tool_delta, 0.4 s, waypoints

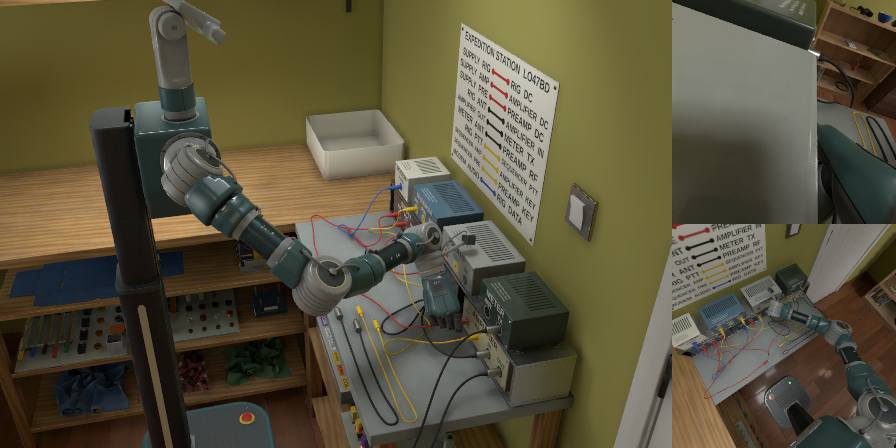R 269 999 1217, 31 95 10, 7 8 -99, 2, tips 17 33 107, 18 57 108, 7 45 62, -10 44 56, -22 42 51. Base. Camera 1031, -1 51 86, 100 1 0

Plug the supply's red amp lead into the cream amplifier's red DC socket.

R498499502506509488509t500493500i499508499m500500502r500499501l500499501 B500500500
